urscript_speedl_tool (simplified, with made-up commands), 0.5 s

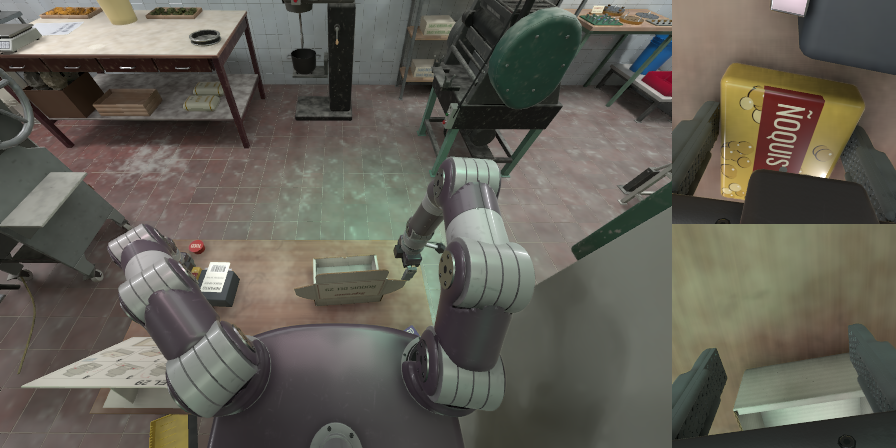R 235 792 391, 0 100 0, 7 0 -100, 92. L -573 894 387, -15 99 1, -4 0 -100, 94. Base. Head 0 54. Camera 912, 0 81 58, 100 0 0

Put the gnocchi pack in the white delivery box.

right: speedl(in_tool([0.000, 0.000, 0.000, 0.00, 0.00, 0.00]), a=5)
right: rq_move(4)
left: speedl(in_tool([0.000, 0.000, 0.000, 0.00, -0.01, 0.01]), a=5)
left: rq_move(17)
set_base([0.000, 0.000, 0.000])
set_head([0.00, 0.00])
